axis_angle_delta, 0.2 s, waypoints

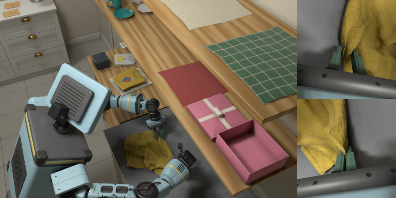R 644 -201 33, 1 43 -90, 100 -1 1, 3. L 644 27 34, -1 -44 -90, -100 1 0, 25. Base. Camera 157 -948 1449, 28 65 -71, 91 -42 -2

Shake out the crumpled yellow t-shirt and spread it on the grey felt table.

right gripper: 0.0
left position: 0.0 0.6 1.3; rotation: 0.00 0.00 -1.00 0.2; gripper: 2.8
